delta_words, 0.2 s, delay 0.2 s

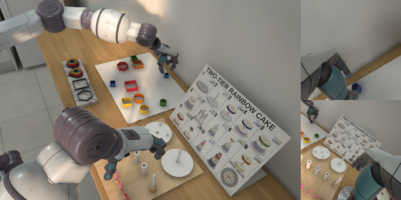R -14 583 352, 0 100 0, 84 0 54, 119, tips 21 -14 152, 30 130 154, 6 130 155. L 136 790 1041, 3 100 2, -88 4 -47, 20, tips 21 -30 153, 23 -86 155, 9 -54 93. Base. Camera 1711, 4 70 71, 100 -6 0

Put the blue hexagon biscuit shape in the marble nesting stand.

R right 0t500500500i500500500 L down 25 near 1 open 1t500500500i500500500m500500500 B500500500
